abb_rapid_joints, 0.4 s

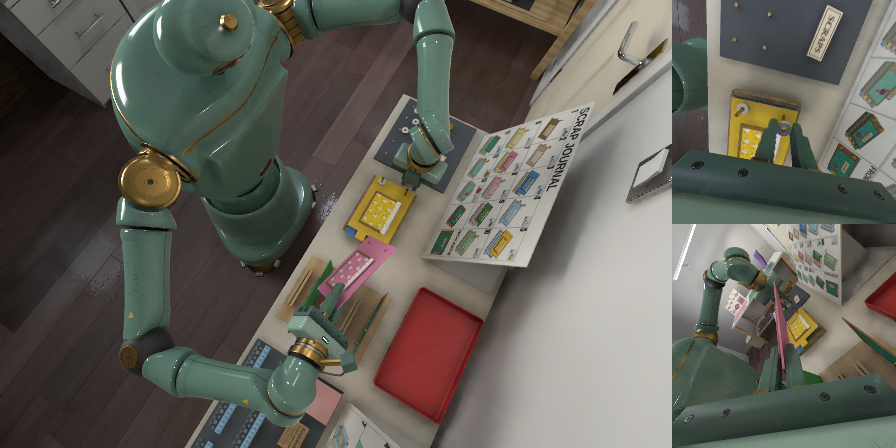R joints 77 61 -48 90 -67 94 122, 538 -229 205, -5 94 -34, 79 -17 -59, 7. L joints 126 24 -113 93 -98 89 -53, 550 105 93, 0 0 -100, 100 -1 0, 19. Torso joints 186. Base. Camera 577 -314 920, -16 27 -95, 87 50 0
T_ROB_R: MoveAbsJ [76.6,60.6,-48.3,89.5,-67.0,93.6,121.7], vmax, fine, tool0;
T_ROB_R: g_MoveTo 7.4;
T_ROB_L: MoveAbsJ [126.2,23.9,-113.3,93.5,-97.9,89.3,-53.4], vmax, fine, tool0;
T_ROB_L: g_MoveTo 19.0;
Set_torso [185.8];
Set_base [0.0,0.0,0.0];

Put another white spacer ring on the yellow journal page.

T_ROB_R: MoveAbsJ [76.7,60.5,-48.3,89.4,-67.0,93.8,121.6], vmax, fine, tool0;
T_ROB_R: g_MoveTo 0.0;
T_ROB_L: MoveAbsJ [124.7,23.0,-113.5,92.9,-98.5,88.1,-52.7], vmax, fine, tool0;
T_ROB_L: g_MoveTo 12.0;
Set_base [0.2,-0.2,0.0];
